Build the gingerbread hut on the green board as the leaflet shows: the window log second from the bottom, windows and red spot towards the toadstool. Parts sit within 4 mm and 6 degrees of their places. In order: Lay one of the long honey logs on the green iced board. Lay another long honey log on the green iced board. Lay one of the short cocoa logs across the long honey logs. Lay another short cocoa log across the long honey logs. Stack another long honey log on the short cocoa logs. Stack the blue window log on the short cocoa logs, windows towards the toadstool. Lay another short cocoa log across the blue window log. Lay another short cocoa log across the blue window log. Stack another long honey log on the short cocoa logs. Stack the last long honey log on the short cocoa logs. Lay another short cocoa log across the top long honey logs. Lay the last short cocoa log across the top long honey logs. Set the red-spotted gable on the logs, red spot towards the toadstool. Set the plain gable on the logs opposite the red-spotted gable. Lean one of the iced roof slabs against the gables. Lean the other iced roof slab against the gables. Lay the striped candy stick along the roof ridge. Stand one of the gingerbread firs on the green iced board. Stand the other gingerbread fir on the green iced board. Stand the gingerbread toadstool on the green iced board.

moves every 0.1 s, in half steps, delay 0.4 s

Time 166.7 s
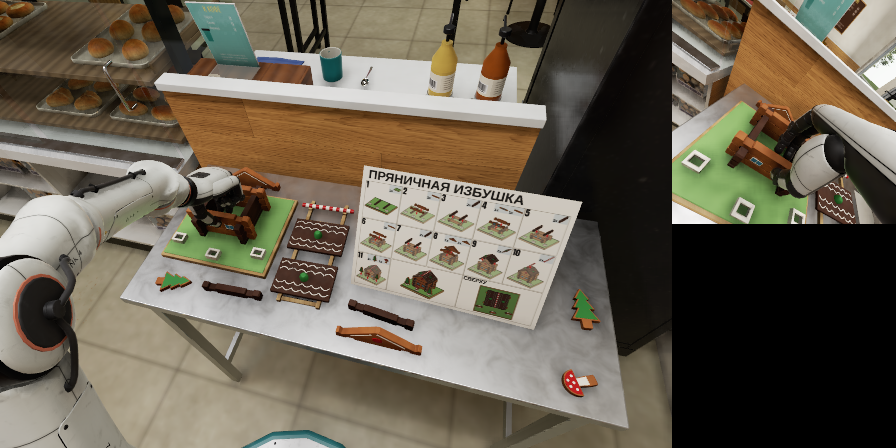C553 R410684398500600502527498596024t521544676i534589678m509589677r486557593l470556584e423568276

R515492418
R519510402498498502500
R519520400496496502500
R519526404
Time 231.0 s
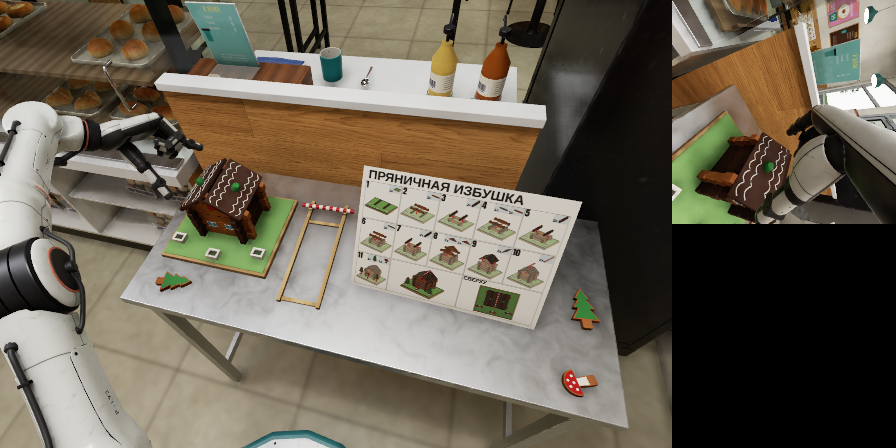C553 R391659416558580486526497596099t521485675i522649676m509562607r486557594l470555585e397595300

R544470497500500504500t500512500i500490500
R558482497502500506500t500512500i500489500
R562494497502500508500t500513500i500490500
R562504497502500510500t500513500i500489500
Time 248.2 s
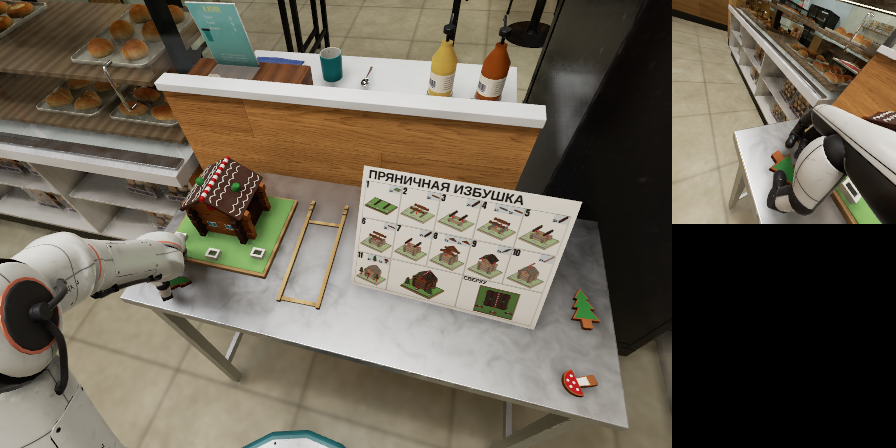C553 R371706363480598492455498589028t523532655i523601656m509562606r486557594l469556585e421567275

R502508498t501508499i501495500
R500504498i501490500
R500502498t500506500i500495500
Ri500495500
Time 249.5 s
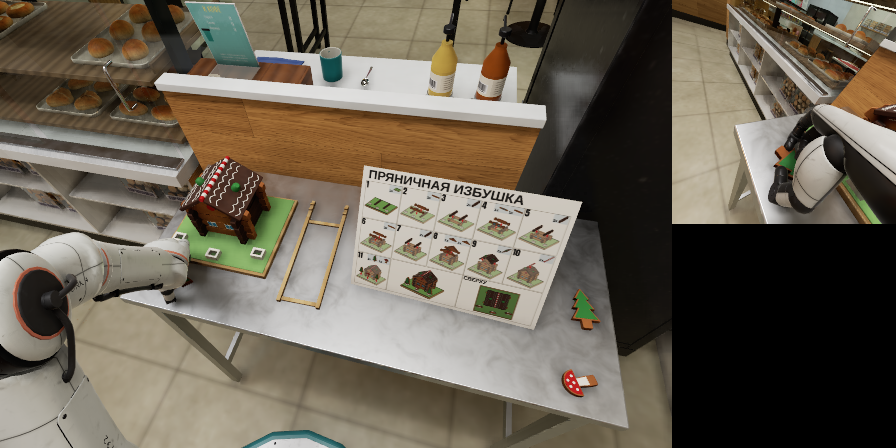C553 R371712363479598493456497590016t524539653i524592656m509561601r486557590l470556581e420569279

R518472492500474500500t500503499m500501496l500501497
R524478488500466500500t500505499i500496498m500501497r499501497l500501497
R528484486498462500500i500495498m500502498r500502498
R530486484498462500500t501506498i501494497m500502498r500502498
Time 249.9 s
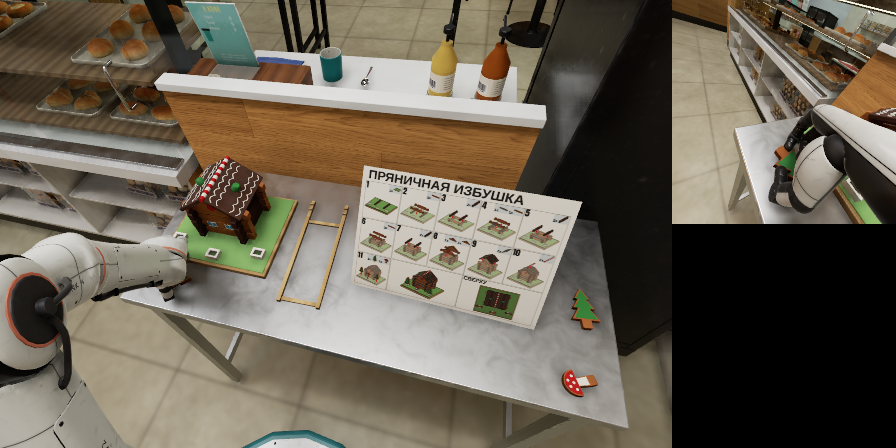C553 R371708363479598493454497589016t524539654i525592657m509561596r486558585l470558577e421568276

R530490484498462500500t501507498i501493498l500500499
R530492484498462500500t501508497i501492497r499502498
R532494484498462500500t501508498m500500499
R532494486498462502500t501509498i501492497
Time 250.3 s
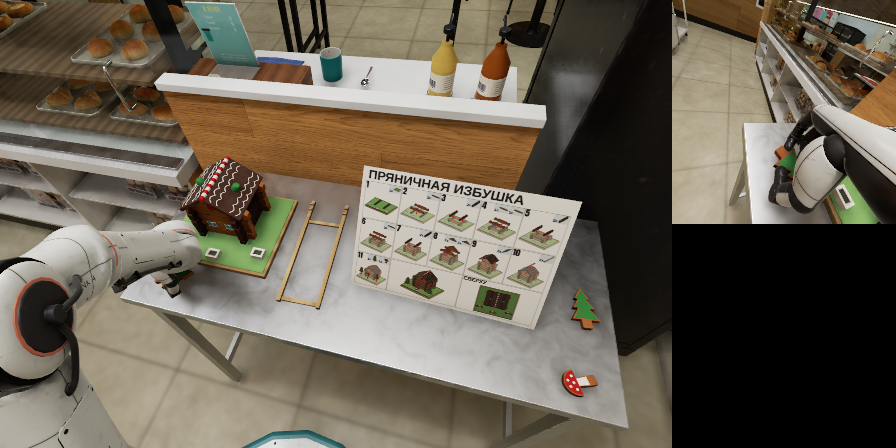C553 R376703361482598489435497576017t524539654i524592656m509563591r486559581l469559573e424567276

R530496484498460502500
R530496484498460500500
R530496484496462500500
R530496484496462500500
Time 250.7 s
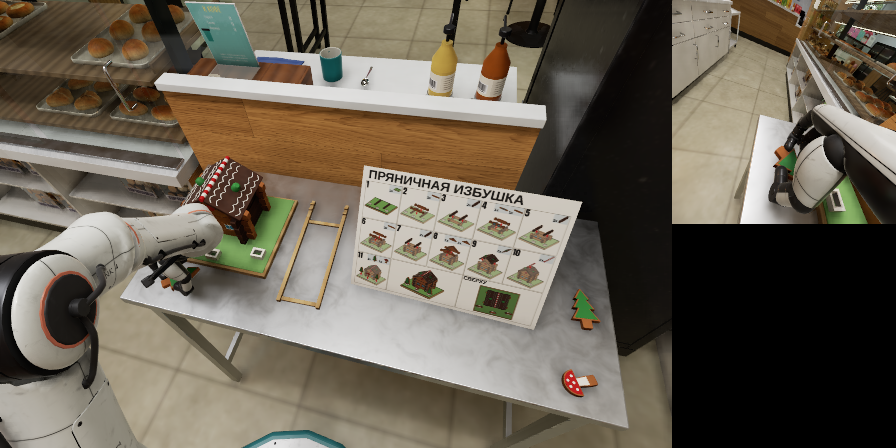C553 R382701357486598485416497555017t524539654i524592656m509564590r485561579l469559572e427569279

R530496484498462500500
R528496484498462500500
R530498484498462500500
R530500484498462498500
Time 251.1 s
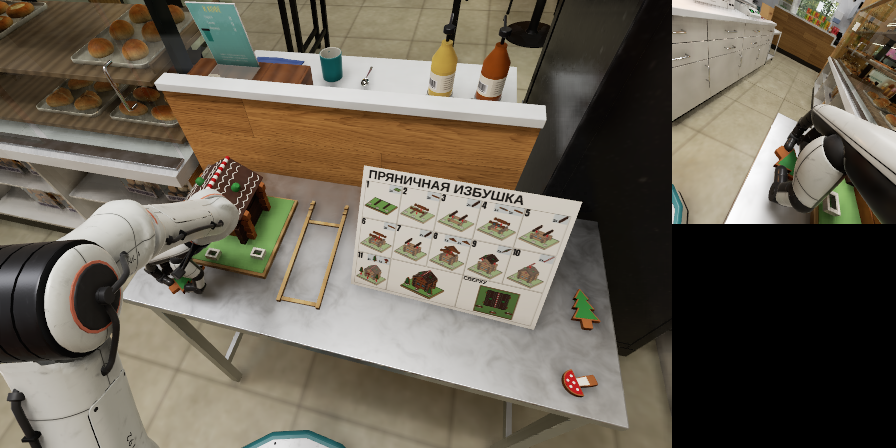C553 R389700354491598481404496528017t524540654i524592657m509564589r485561579l469559572e430572284

R530502482498460498500
R526504482498462500500
R526508484498462500500
R524514486496464498500
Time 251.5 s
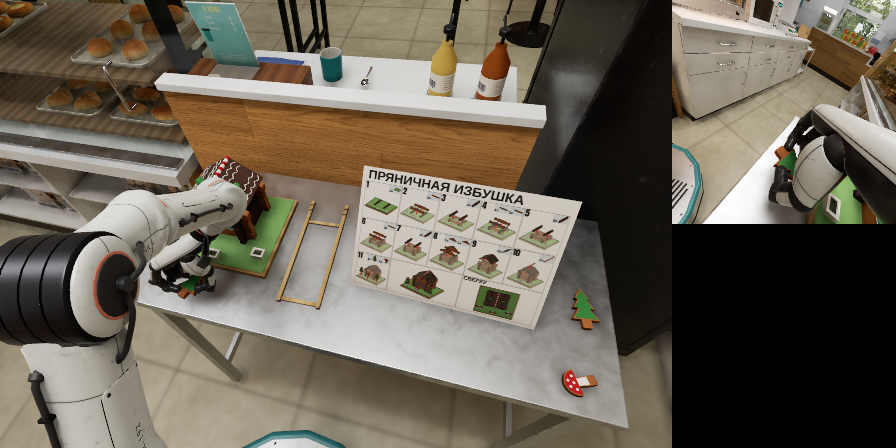C553 R395700351496598479400496500017t524540654i524592657m509564589r485561579l469559572e431575288

R518520488496472498500
R510524492498484500500
R506520494
R502508498500498498500t501507498i501492497
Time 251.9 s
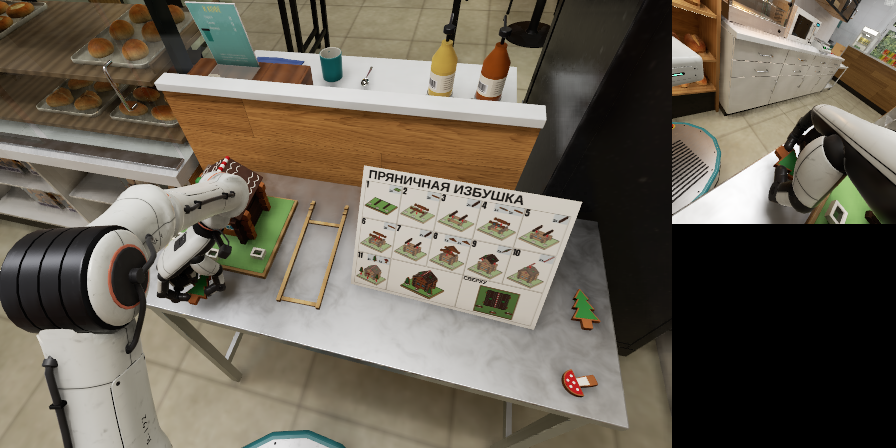C553 R402701347502598479404496472017t524540654i524592657m509564589r485561579l469559572e431578292

Rt501504499i501495498
R500498498t501503499i501496499
Rm500500501r500500501l501500501
Rm500500502
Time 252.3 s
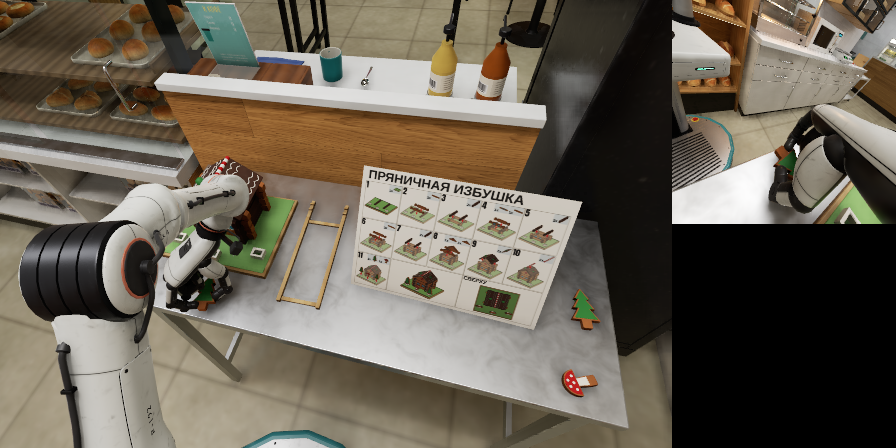C553 R404705346505598478409496459017t524540654i524592657m509564589r485561579l469559572e430581296

Rr500499501
R500506500502500500500
R500512500506500500500
R500518498
R500520496t500504499i500495498m500499500
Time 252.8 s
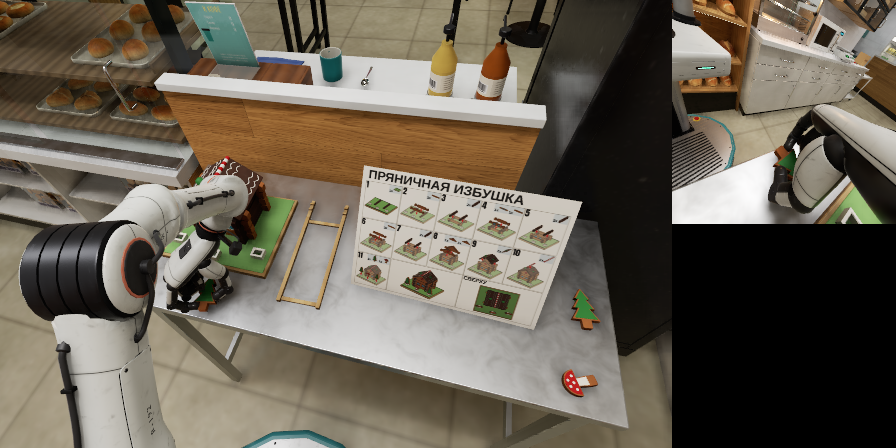C553 R404706346506597478409497458018t525539654i525593657m509564590r485561580l469559573e430582296

R500518496
R502512498
Ri501496498l501499501
hold
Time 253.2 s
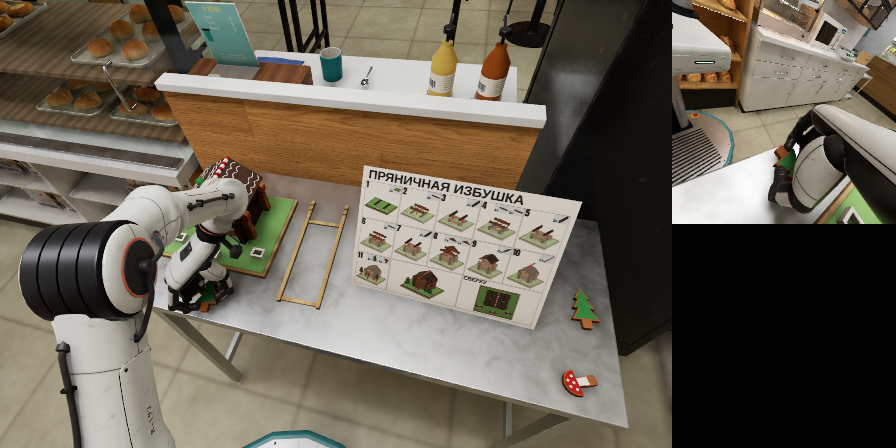C553 R404708346507598481409498458018t525539654i525593657m509564591r485560581l469559573e430582297

hold
hold
R500500498
hold
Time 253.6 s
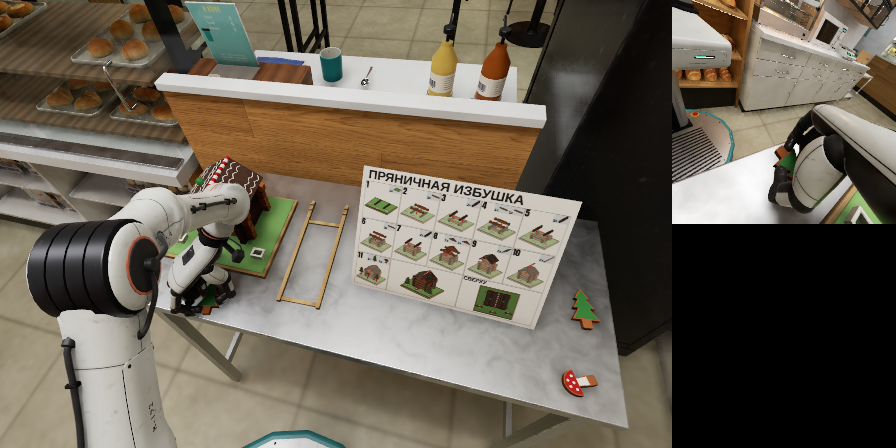C553 R404711346506598481409498458017t524539654i524592656m509563591r486560581l469558574e430583298

R500502498
Rt501505499i501495499l500501499
Rt501506498i501494498m500501499r500501499
Rt501507498i501493498
Rt501508498i501492498m500501499r500501499
Rt500504499i500496499
Rt500501500i500499500m500499501r500499500
Rt500499500i500501500
Rt500498500i500502500
Rt500497500i500503500
Rt500497500i500503500
Rt499493502i499507500m500499505r500499503l500499502
Rt498493502i499507500m500499508r500496505l501497507
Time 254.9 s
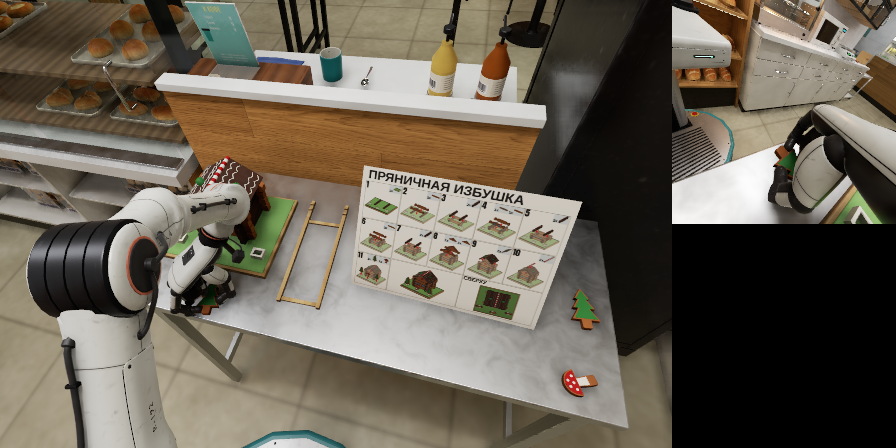C553 R404711346506598481409498458019t525538654i524594657m509563591r486560580l469559573e430583298

Rt498493502i499506500m500500509r500498508l501498505
Ri500501500m500500508l502497505
Rt498495501i500499500m500500506r500499504l501498504
Ri500498500r500500503
Rm500500502r500500503l500500503
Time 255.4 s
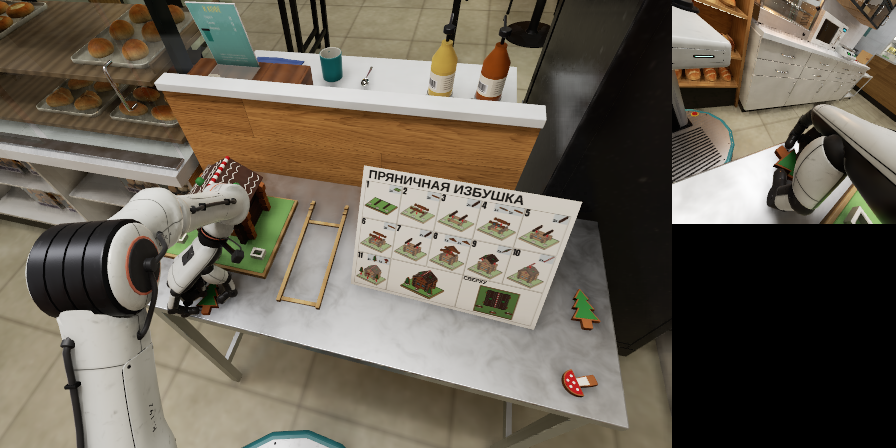C553 R404711346506598481409498458027t524533654i524601656m509562597r486557585l469557577e429583298

Rr500500503
Rt499498502r500500503l501501502
R502494498
R502476498502500502500
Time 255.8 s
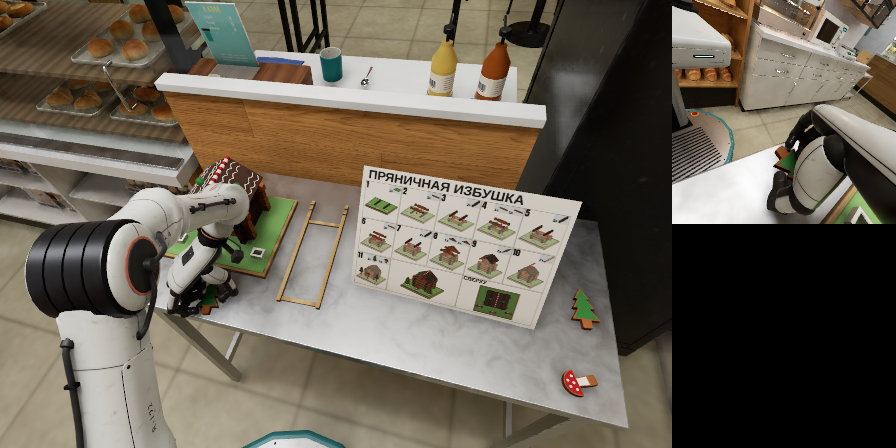C553 R404711346507598481409498458029t523531654i524601656m509562604r486557591l470555582e429583298

R500468498502502500500t500500501
R500474498502506498500t501503499
R500488498502514494500t501504499
R500492498504524488500
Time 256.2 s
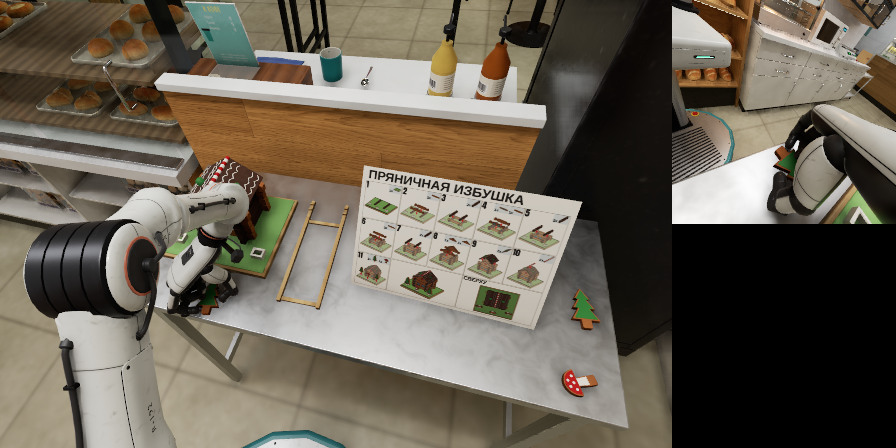C553 R404710346507598481409498458030t522529655i524600656m509562605r486557594l470555584e429583298

R498492498508530484500
R498490496510534484500
R498490498510534484500t500499500i500501500
R498492498508534484500
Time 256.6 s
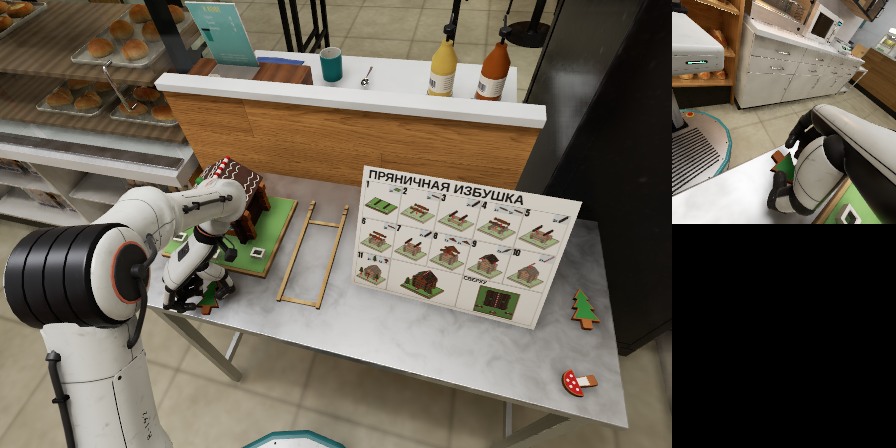C553 R404706346509598482406502466027t523532655i524600656m509562605r486557594l470555584e430579294

R498492498508534484500
R498492498510532484500
R498492498510532484500
R498492500510534484500
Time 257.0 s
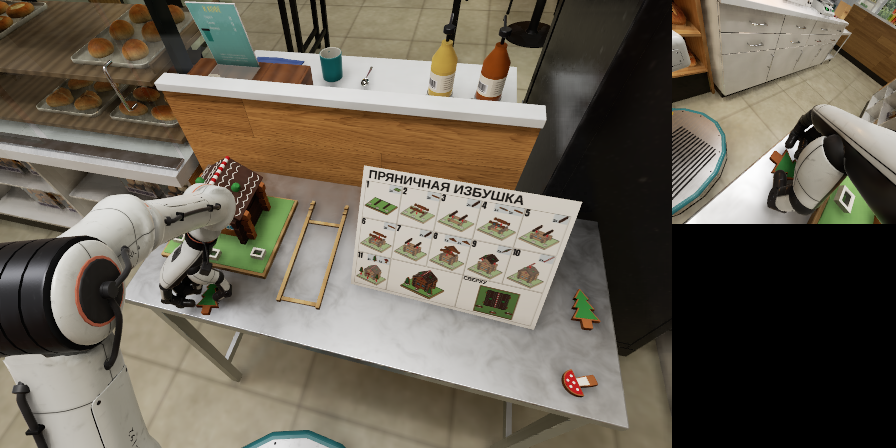C553 R404705346517597485402516491027t523532655i524601656m509562605r486557594l470556584e429573285

R498492500510534484500
R498492500510534482500
R498492500510532482500
R498492500510532482500
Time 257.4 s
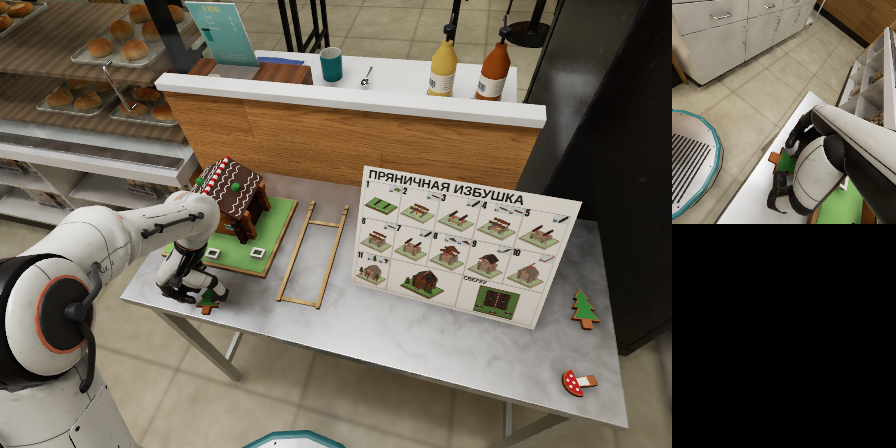C553 R404704346526595484406528517028t523532655i524601656m509562605r486557594l470556584e427568277

R498494500510532484500
R498492502510532484500
R500494500508532482500
R500494502508532482500
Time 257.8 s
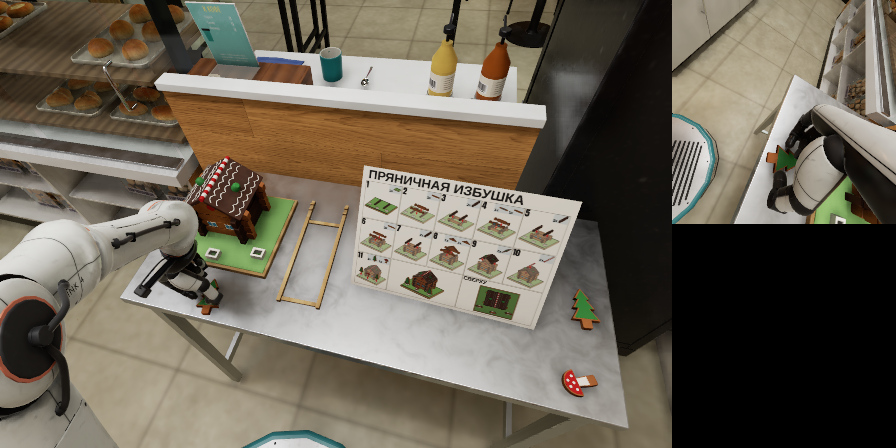C553 R404702347534592482418538543028t523532655i524601656m509562605r486557594l470556584e425565270

R500494504508532482500
R500492504510534482500
R500494504510534480500
R500494504508532480500
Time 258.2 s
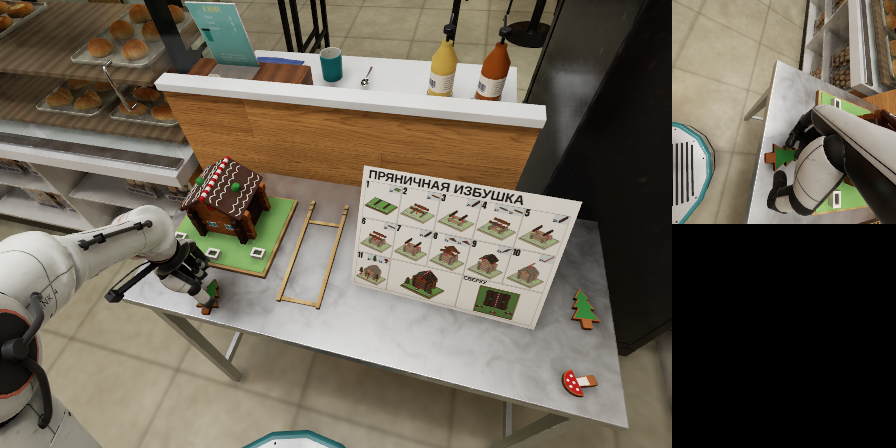C553 R404701347540589478437544564028t523532655i524601656m509562605r486557594l470556584e423563266

R500496506508532482500
R500496506508532482500
R502496504508534480500
R502496506508534480500
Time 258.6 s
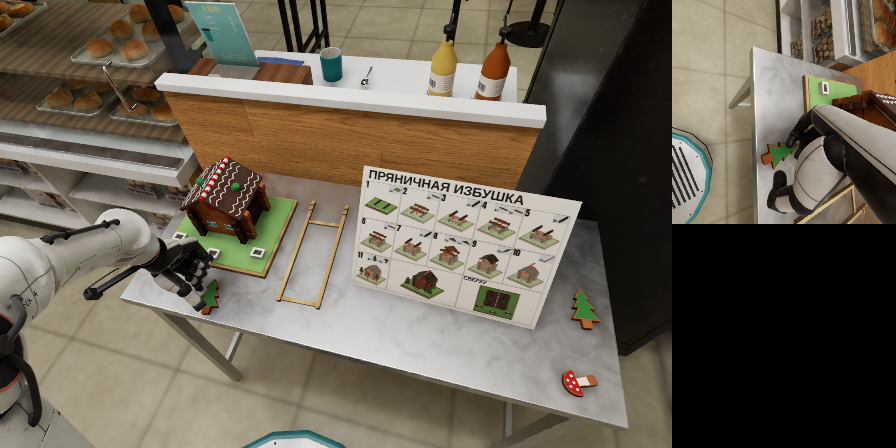C553 R404700348544585472462546580028t523532655i524601656m509562605r486557594l470556584e420563265

R502498506508534480500
R502500506506532480500
R502502506506532480500
R502504506506532482500
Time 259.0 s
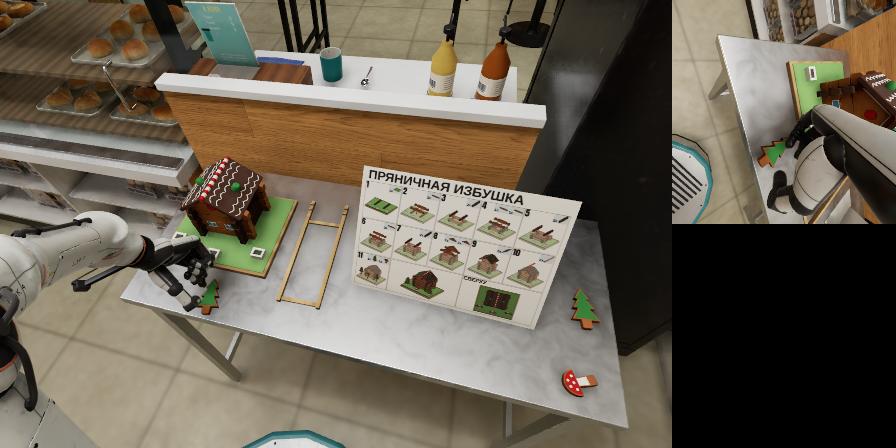C553 R404699349547581465490544589028t523532655i524601656m509562605r486557594l470556584e416565268

R504504504506534482500
R504506504508534482500
R502506502508534480500
R502506502506534482500
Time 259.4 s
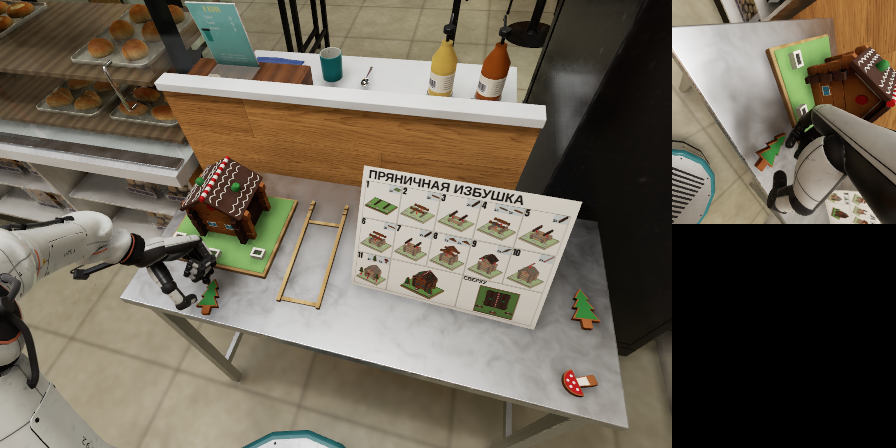C553 R403699350547577457518539590028t523532655i524601656m509562605r486557594l470556584e411569275

R502506502506534482500
R504506502506532482500
R504506500506532482500
R504506500506534482500
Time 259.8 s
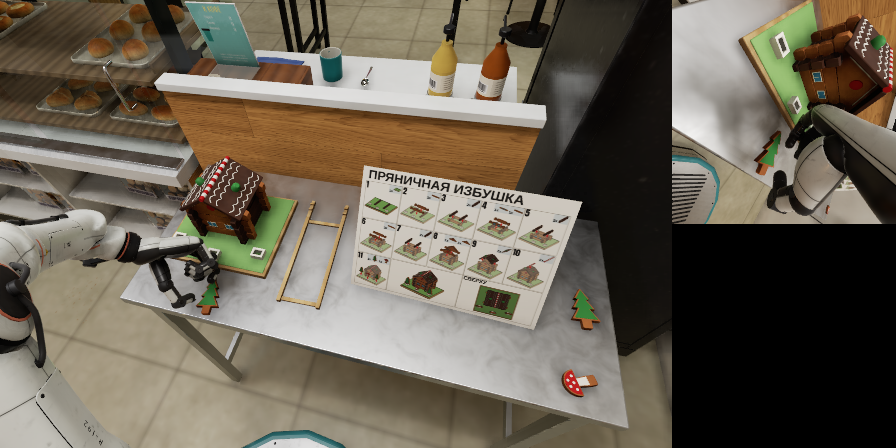C553 R404700351544574450546529584028t523532655i524601656m509562605r486557594l470556584e405575282

R504506500506534482500
R504506500506534482500
R504506498506532484500
R504506498506532484500
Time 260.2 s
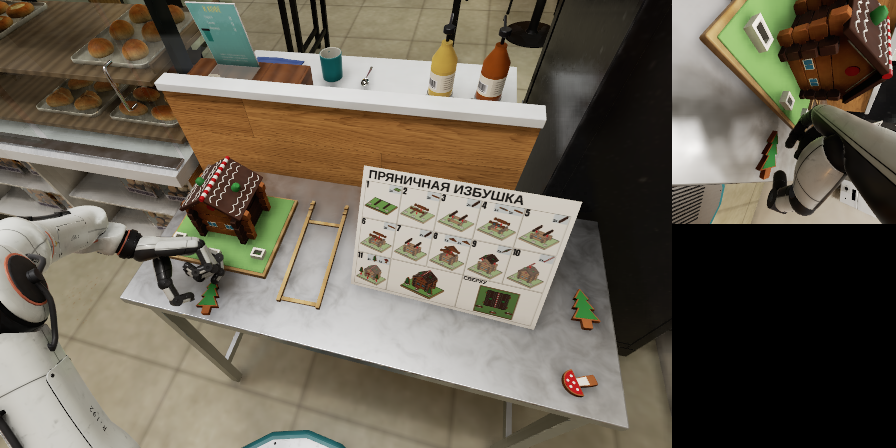C553 R404701351540572443569517570028t523532655i524601656m509562605r486557594l470556584e400583289

R504508498504528488500
R504510500502516492500
R504508498500508496500
R502504498
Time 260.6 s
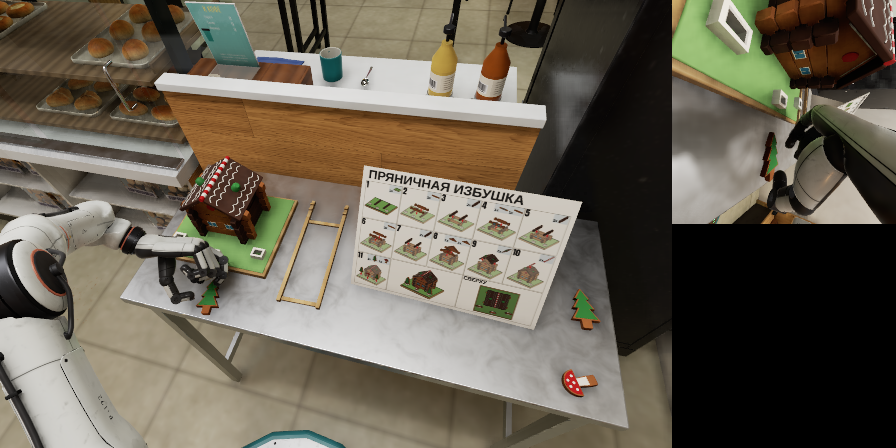C553 R404703351533571438586504550028t523532655i524601656m509562605r486557594l470556584e397591296

hold
hold
hold
hold
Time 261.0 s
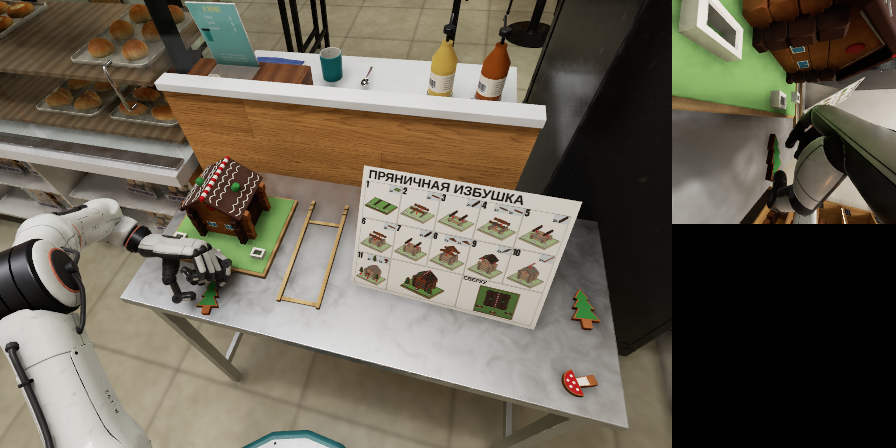C553 R404705351530570435592498540028t523532655i524601656m509562605r486557594l470556584e396597301

hold
R504496498
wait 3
R502504498
R502510500
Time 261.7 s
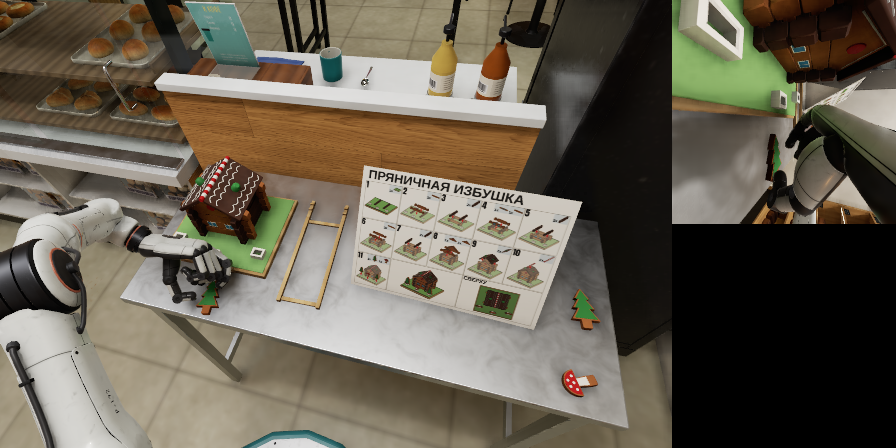C553 R404705351530570435591498540028t523532655i524601656m509562605r486557594l470556584e396597301

R502516500
R502518498
R502516498
R502510498t501505500i500497500
R502506498t501508500i501492500
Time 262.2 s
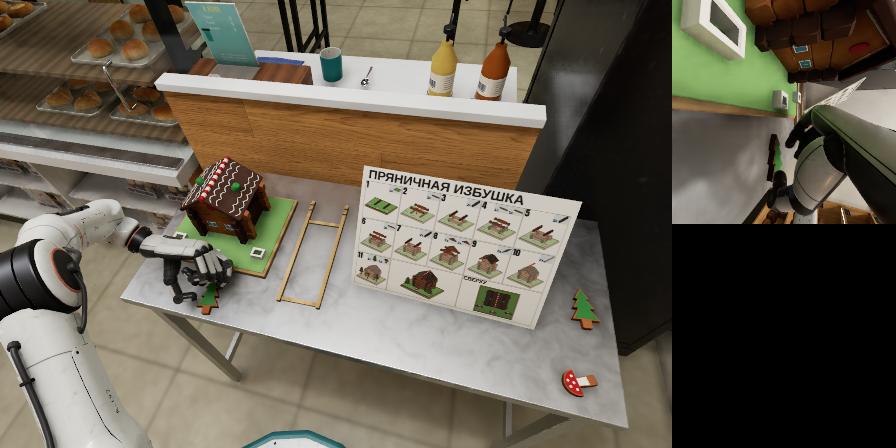C553 R404706351530570435591498540028t523532655i524601656m509562605r486557594l470556584e396598301

R504502496i500495500
Ri500495500
Rt501499499i500499499
Rt502502499i501495498m500500497r500501497l500500498
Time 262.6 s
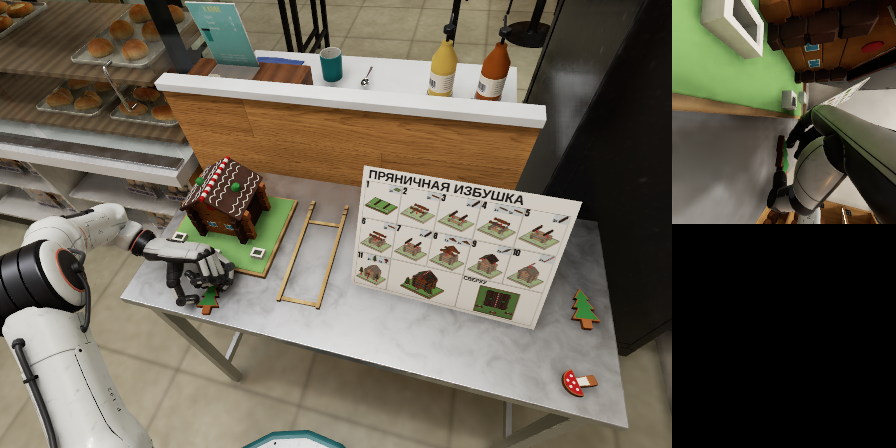C553 R404709351530570435591498540027t523533655i524601656m509562605r486557594l470556584e395600302

Rt501506498i501493497m500499495r500500496l500500496
Ri501492497r500500496l501500496
R502496496t501508498m500500495r500500496l501501496
R502490496t502508498m500500495r500500496l501501496
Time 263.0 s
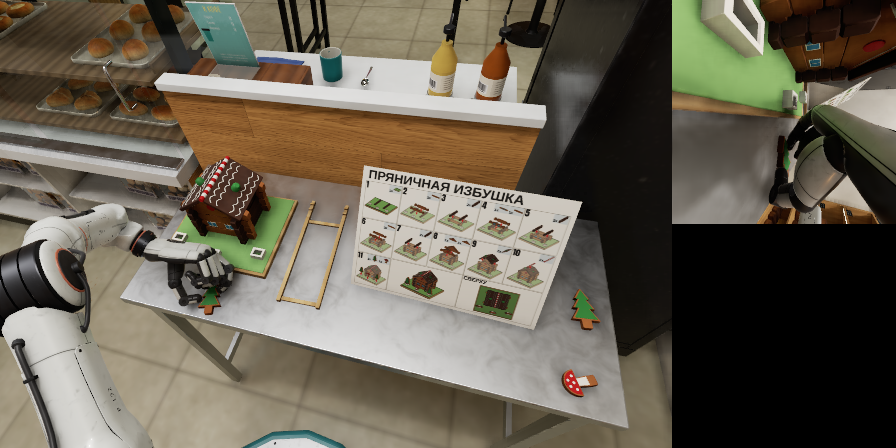C553 R404710351530570435591499540020t523537654i524596656m509562605r486557594l470556584e395599302

R502480498t501507498i501493498r500500496
R504468500502500500500t501504499i501495499m500500496r500501496l500501497
R510458506512502498500t500503499i501496499m500500496r500501496l500501497
R516454512522506498500m500501496
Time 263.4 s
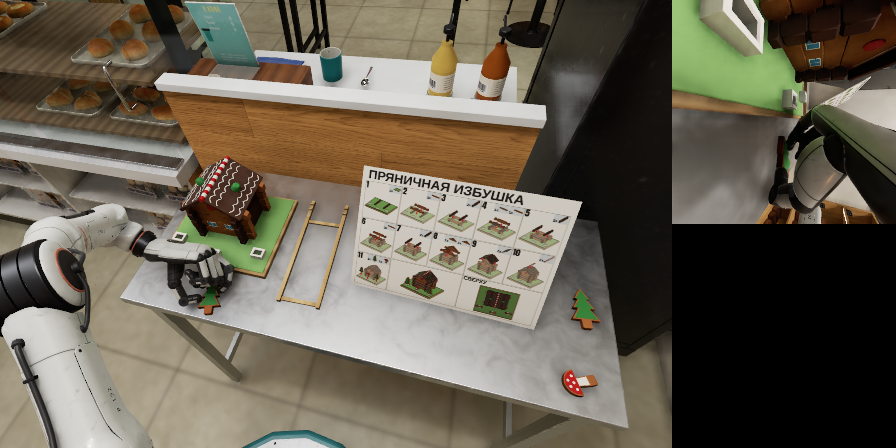C553 R404709351530570435591499540019t523537654i524595656m509562598r486557588l470556579e395599302

R522456516530506496500r499502498l500501498
R526458518534508496500m500502499
R528462520536508496500r499502499
R530464522536508494500m500501499r500502499
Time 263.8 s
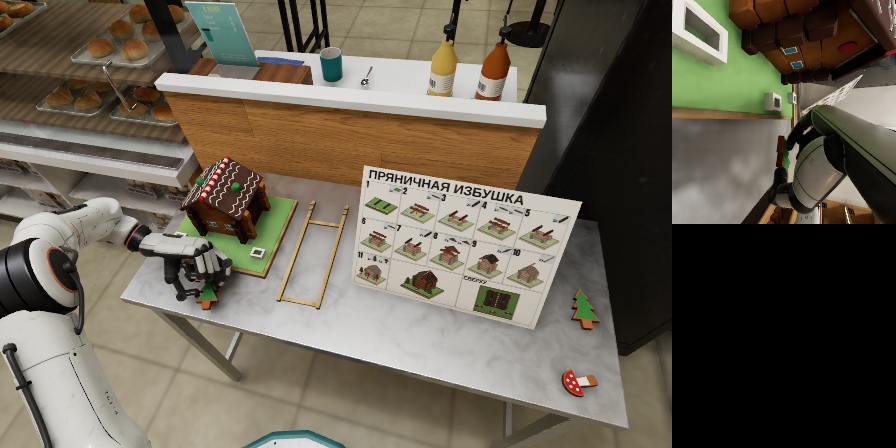C553 R405703352530574439592495539019t524537654i524595656m509562593r486558583l470558575e397595300

R530466522536508494500t500504499
R528468524536508496500t500505499i501495498m500500499r500501498l500501499
R530470524538508495500i501494498m500500499
R530470524538508493500
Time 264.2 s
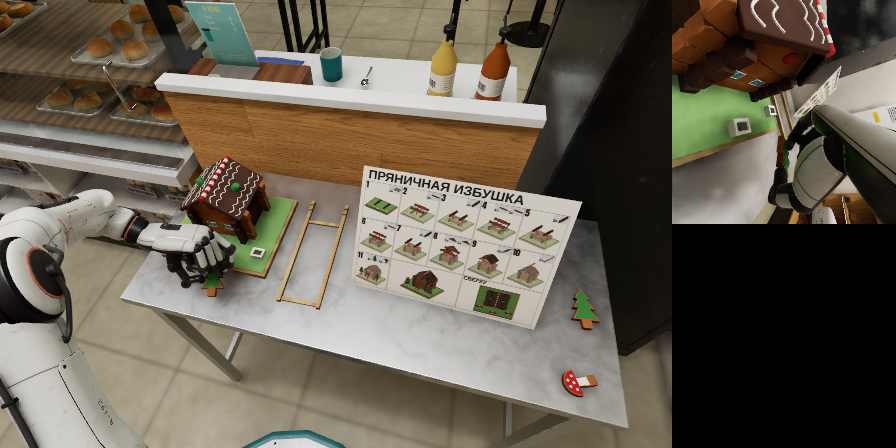C553 R411695358529587459594484531020t524537654i524595656m509564591r486560582l469559574e401586293

R530470522538508493500t500504499i500495498
R530472522538506493500t500505499m500500499
R530472522538508493500i501494498
R530472522536508494500t500507498i501493497
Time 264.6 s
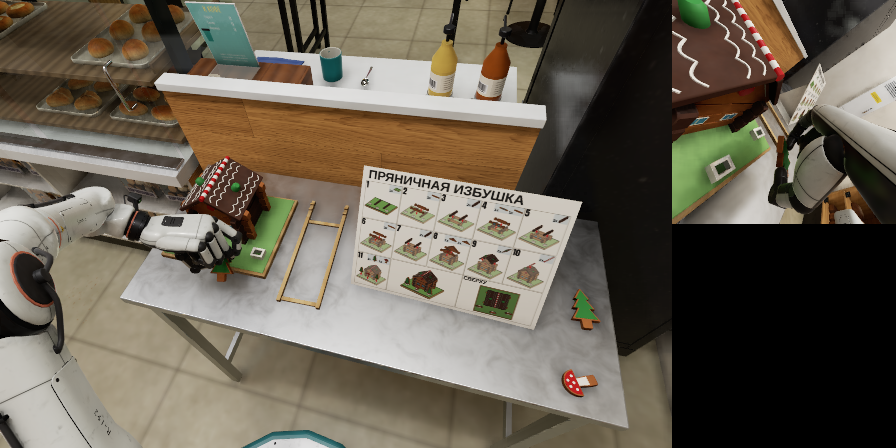C553 R417689365530594482595474519020t524537654i525595656m509564590r486561580l469559573e405579288

R530474524536508496500t500506499i501494498
R530476524536508496500t500507498i501493497
R530480524536508494500i501492497
R530486526536506494500t500508498
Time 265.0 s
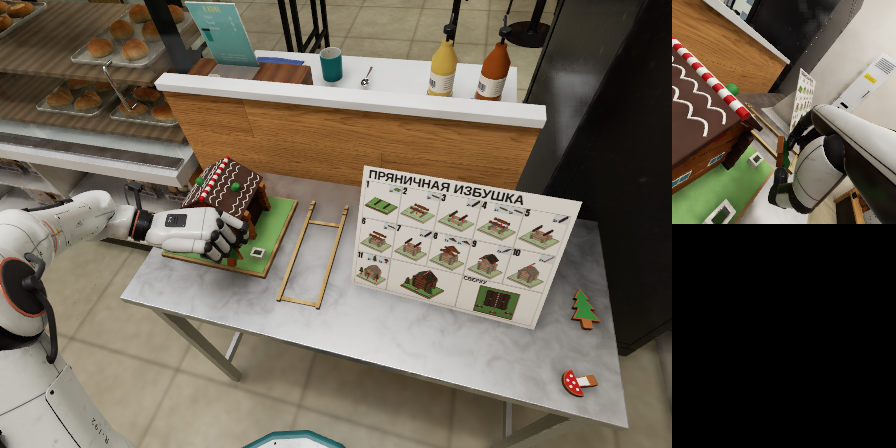C553 R423683371533594507594467505020t524537654i524595656m509564589r486561580l469559573e408575284

R526508522526504496500
R520530516516502498500t500507498
R512542508506502498500t500506498i501493497r499501499
R506544500t500507498i501492497
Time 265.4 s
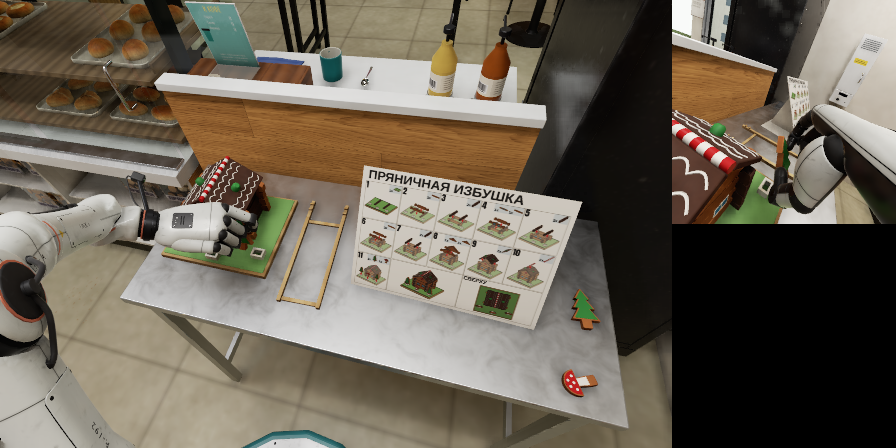C553 R430678378537588530593464490020t523537655i524595656m509564589r486561580l469559573e410574282

R502536498t500506498i501493497
R500526498t500505499i501494498
R500512498t500506498i501493497
Rt500503499i501496498
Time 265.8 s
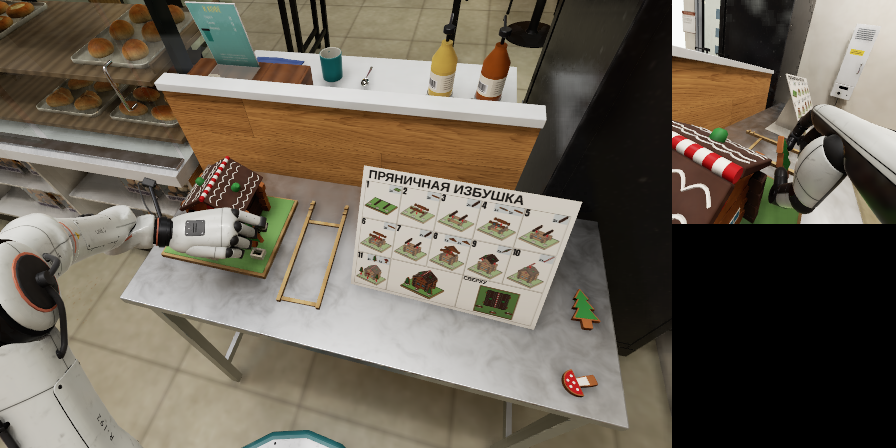C553 R433685382539584537592464484020t523537655i524595656m509564589r486561580l469560573e409577286

R502498498m500500501
Rr500499501l501499501
Rm500500502
R502504496502498498500
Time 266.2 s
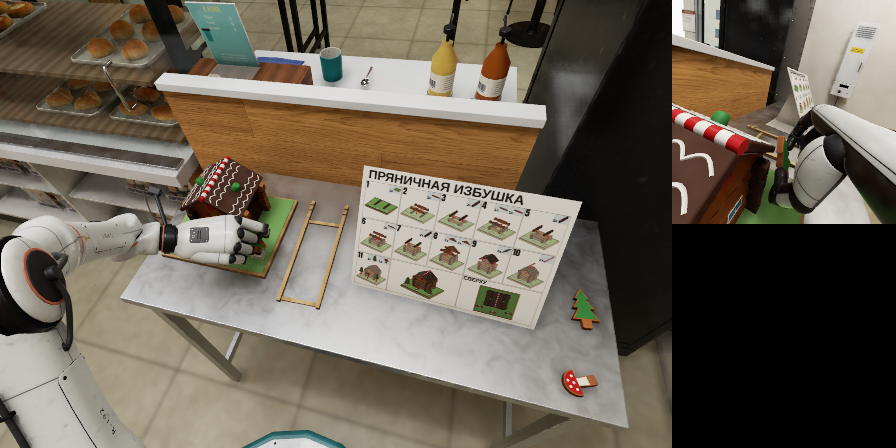C553 R433690382539584537592464485020t523537655i524595656m509564589r485561580l469560573e407579289

R502510496504498498500
R502510498
R502506498
R502502500502498500500
R502500500506498498500
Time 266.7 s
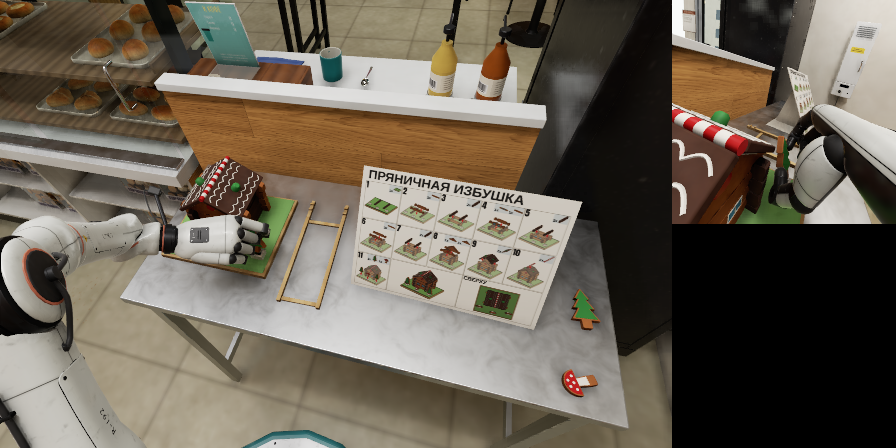C553 R433690382540584538592463485021t523537655i524595656m509564591r485560581l469559573e407579289

R502502494514500496500
R498506488522500494500
R498510482528500492500t499504499
R496510480530500492500i501495499m500500499
